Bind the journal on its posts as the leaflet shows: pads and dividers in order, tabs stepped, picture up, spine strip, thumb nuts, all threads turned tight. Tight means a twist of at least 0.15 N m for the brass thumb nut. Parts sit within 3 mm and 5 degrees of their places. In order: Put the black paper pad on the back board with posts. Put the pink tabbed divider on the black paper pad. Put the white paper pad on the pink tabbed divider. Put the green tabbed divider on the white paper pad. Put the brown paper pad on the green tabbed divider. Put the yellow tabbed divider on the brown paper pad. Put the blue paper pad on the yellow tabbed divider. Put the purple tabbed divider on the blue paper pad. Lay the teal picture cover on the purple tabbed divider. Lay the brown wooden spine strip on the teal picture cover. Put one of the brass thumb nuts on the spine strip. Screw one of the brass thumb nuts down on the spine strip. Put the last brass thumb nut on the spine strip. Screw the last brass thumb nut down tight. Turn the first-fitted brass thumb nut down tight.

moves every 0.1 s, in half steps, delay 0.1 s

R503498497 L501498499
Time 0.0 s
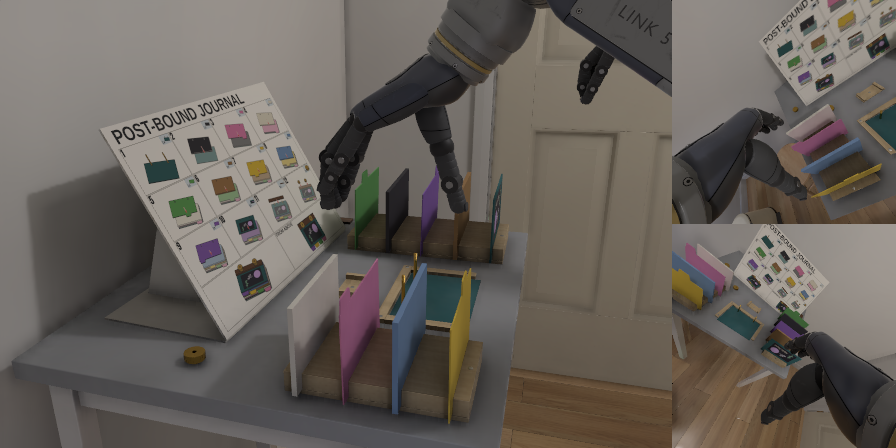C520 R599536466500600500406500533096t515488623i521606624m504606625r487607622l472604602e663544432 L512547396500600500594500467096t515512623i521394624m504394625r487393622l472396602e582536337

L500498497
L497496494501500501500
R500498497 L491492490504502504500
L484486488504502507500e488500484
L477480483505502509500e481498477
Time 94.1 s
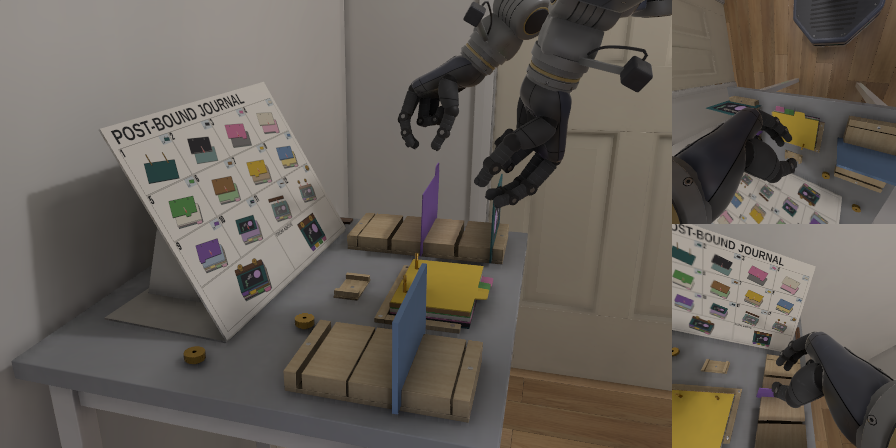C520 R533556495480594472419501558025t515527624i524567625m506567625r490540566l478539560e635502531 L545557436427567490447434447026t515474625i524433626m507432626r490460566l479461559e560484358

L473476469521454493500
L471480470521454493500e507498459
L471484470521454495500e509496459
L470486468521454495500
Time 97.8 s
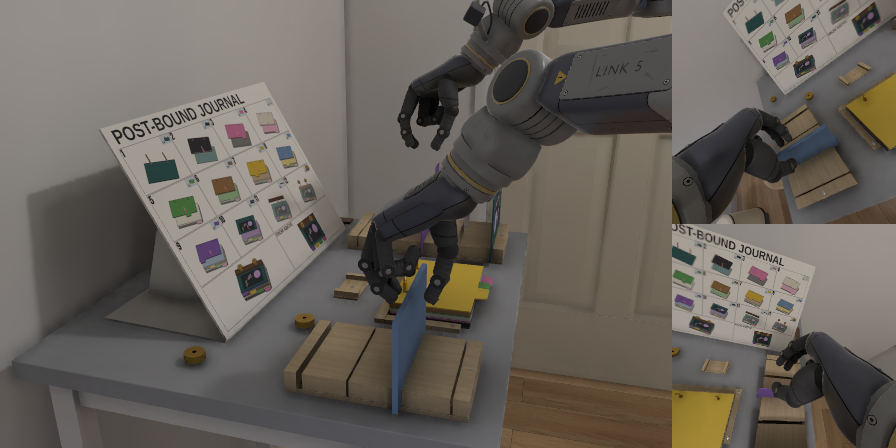C520 R533556495480594472419501558025t515527624i524567625m506567625r490540566l478539560e635502531 L517576404500600500595500468026t515474625i524433626m507432626r490460566l479461559e571510322

L504508499t500494500m500506500
Li499507500m500506500
Lt500495500i499507500m500506500
Lt500495500i500507500m500506500
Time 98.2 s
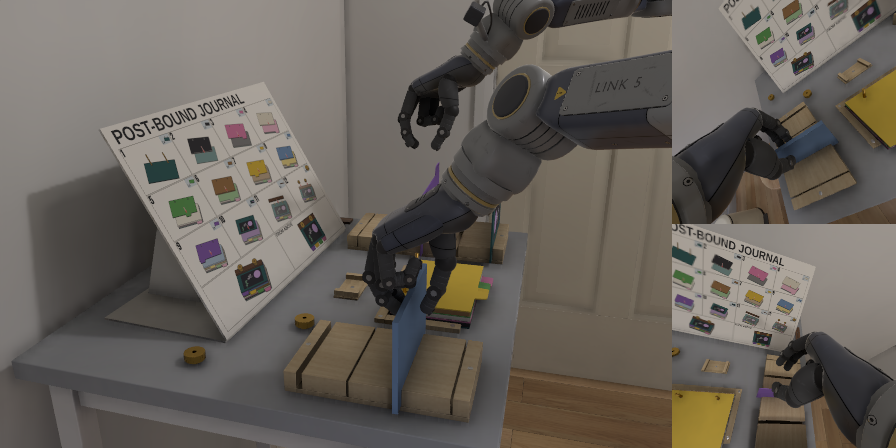C520 R533556495480594472419501558025t515527624i524567625m506567625r490540566l478539560e635502531 L518579404500600500595500468015t515468625i524439626m507438626r490460566l479461559e571512323

Lt500495500i500507500m500506500
Lt500495499i500506499m500506499
Lt500497500i500502499m500506500
Lt500494498i499505498m499503498r500500499
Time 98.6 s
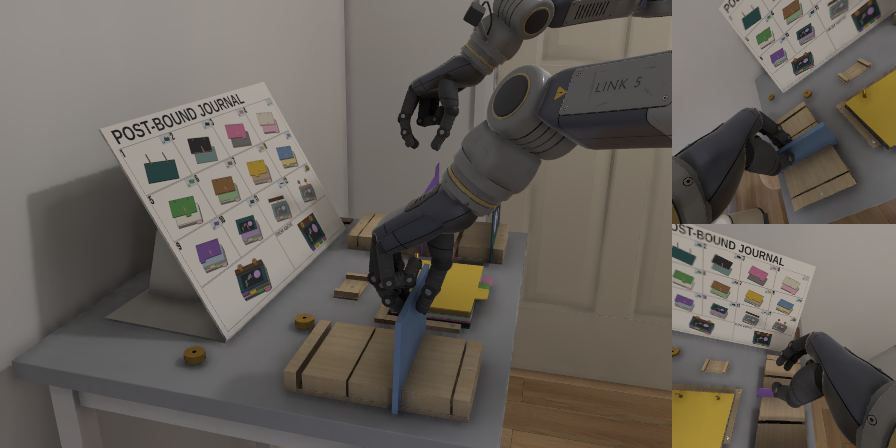C520 R533556495480594472419501558025t515527624i524567625m506567625r490540566l478539560e635502531 L517579404500600500595500468004t515464625i524446627m507445626r490460566l479461559e571511323

Lt501489496i498508497m499504497r500500497l501499498
Lt501485494i498509497m499506496
Lr500500497l501499497
Lr500500497
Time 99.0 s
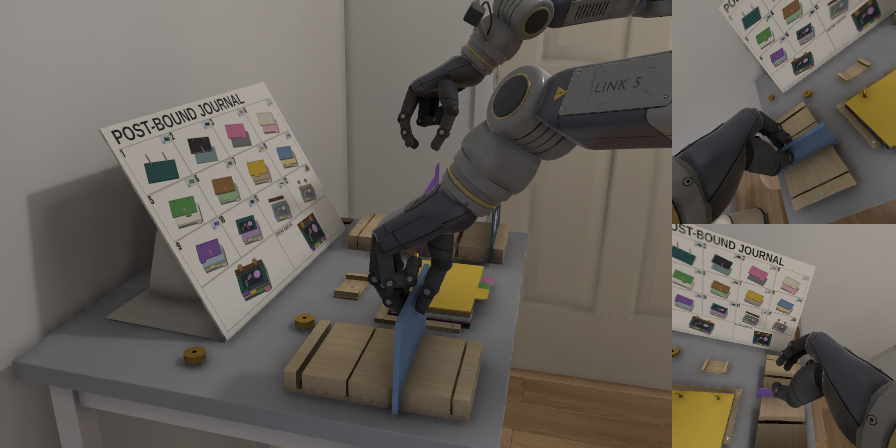C520 R533556495480594472419501558025t515527624i524567625m506567625r490540566l478539560e635502531 L517579404500600500595500468001t515463624i525446626m506446625r490460563l479461557e571512323

Li497509496r500500497l500500498
Lr500500497l500500498
hold
Li498509497r500499497l500499498
hold
L502494499r500499498l500499498
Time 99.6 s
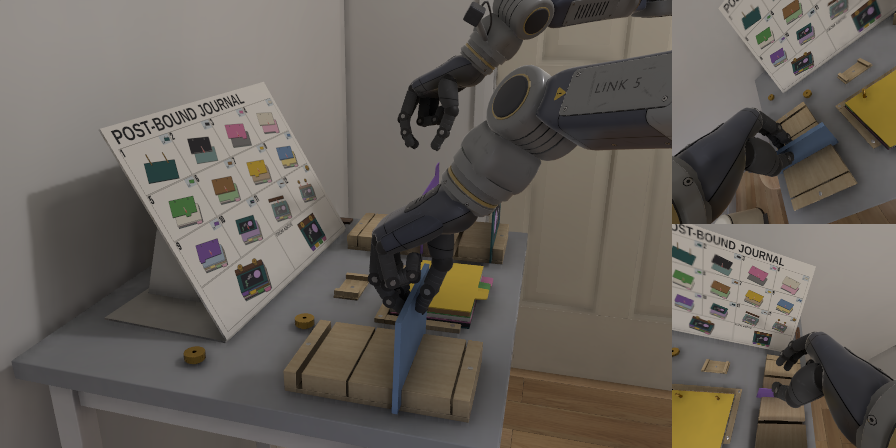C520 R533556495480594472419501558025t515527624i524567625m506567625r490540566l478539560e635502531 L517579404500600500595500468001t515462624i524446626m506446625r490460559l479460554e571512323

L502476499
L502454499e496470499
L504430499r499499499l500499499e496458499
L503412501e497448497
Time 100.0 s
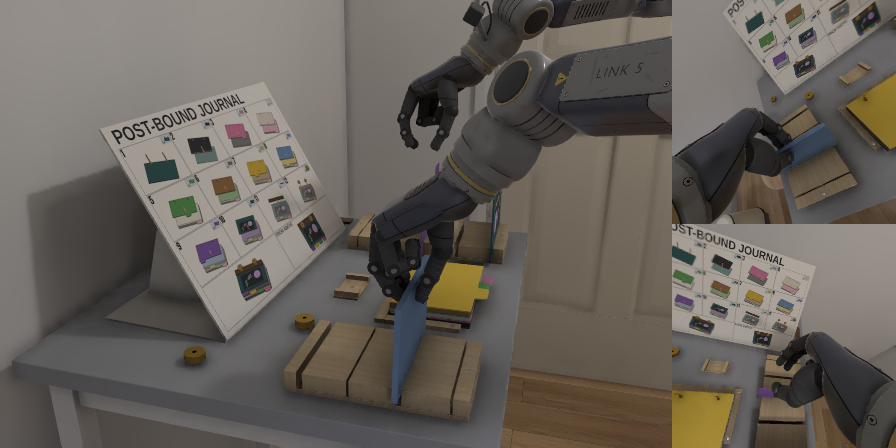C520 R532556495481594472419501558025t515527624i524567625m506567625r490540566l478539560e635502531 L517574404500600500595500468001t515463624i525447626m506446625r490459557l478459552e571508322

L502396499e497442497
L502388499498502501500r500499499e501440497
L503402501492510503500e498446507
L506428504485518505500e495452516
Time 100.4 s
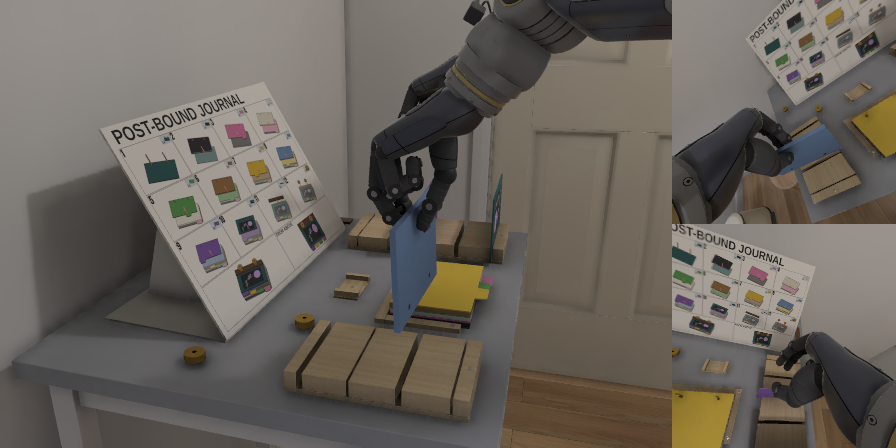C520 R533556495480594472419501558025t515527624i524567625m506567625r490540566l478539560e635502531 L517552404500600500595500468001t515463624i524447626m506446625r490458556l478458551e571496321

L507456508477528508500e493460522
L508474512471536508500
L511484515467540509500
L515486518468540511500
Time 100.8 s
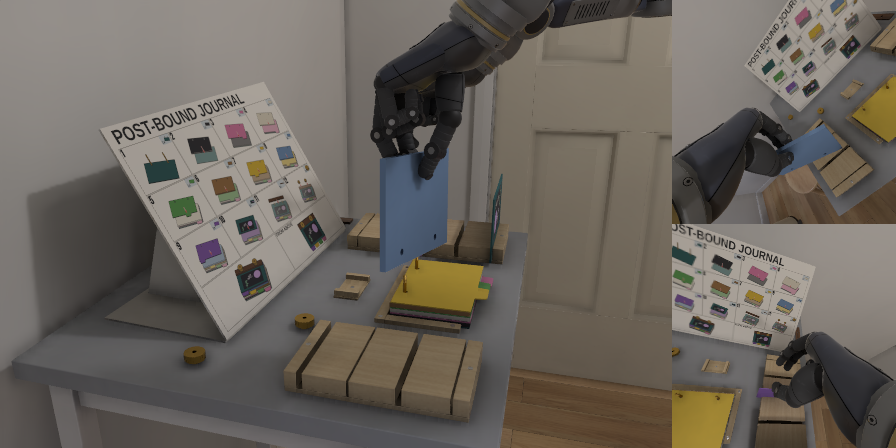C520 R533556495480594472419501558025t515527624i524567625m506567625r490540566l478539560e635502531 L518541405493598484586498449001t515463624i524447626m506446625r490457556l478458551e570487324

L517488520470540510500t503486495e486496526
L520490521470538510500e483504531
L523492524468538511500
L524494528468540511500
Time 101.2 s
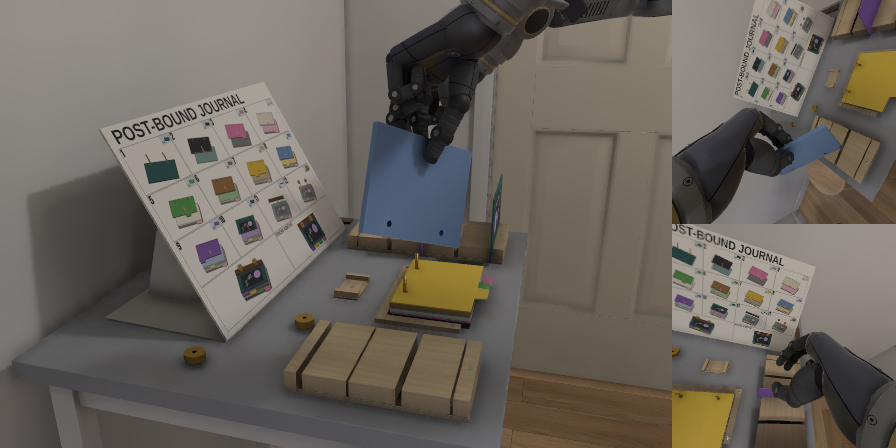C520 R533556495480594472419501558025t515527624i524567625m506567625r490540566l478539560e635502531 L521538409478591465568489427001t515463624i524447626m506446625r490457556l478458551e567484330

L525496530470540510500
L527500529470540510500
L527502529468540511500e491478541
L529504530470540510500e492478545
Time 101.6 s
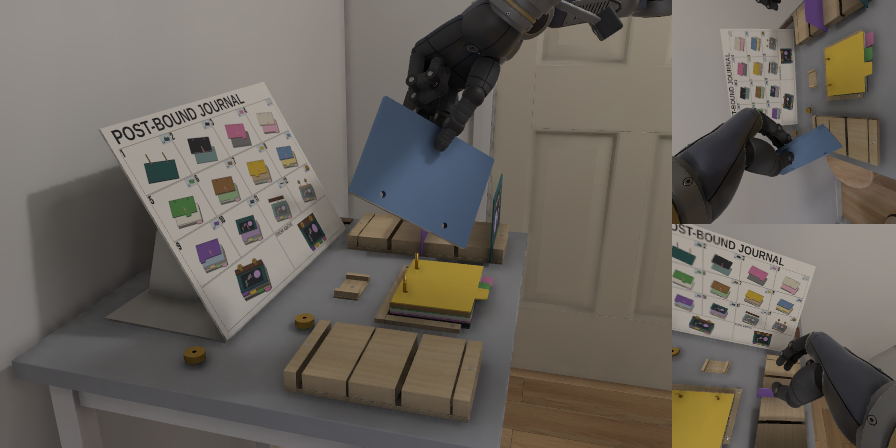C520 R533556495480594472419501558025t515527624i524567625m506567625r490540566l478539560e635502531 L525537415458578454544474414001t515463624i524447626m506446625r490457556l478458551e565480338

L530506532470538510500
L530510532470538510500
L530512532470540510500
L532514531470540510500
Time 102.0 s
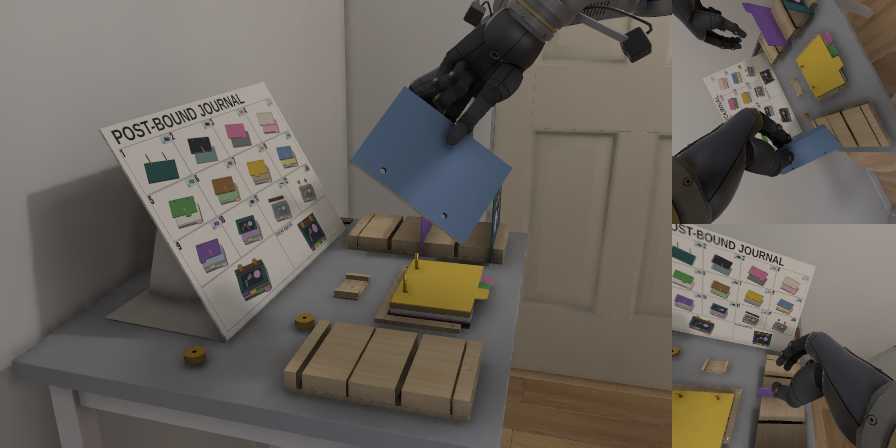C520 R533556495480594472419501558025t515527624i524567625m506567625r490540566l478539560e635502531 L530539422438563453521455413001t515463624i524447626m506446625r490457556l478458551e563476348

L531518530468540511500e496492552
L529520530468540511500e498492551
L529524530470538510500e498498549
L529526528470538510500
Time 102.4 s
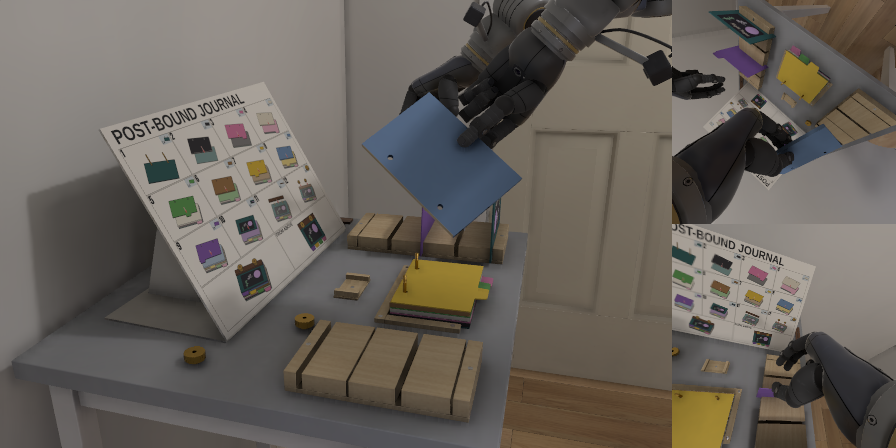C520 R533556495480594472419501558025t515527624i524567625m506567625r490540566l478539560e635502531 L536542430420546462499435424001t515463624i524447626m506446625r490457556l478458551e562475359

L528530526470540510500
L527534525470540510500i497509496
L525536523470540510500
L525540523470540510500e503508547
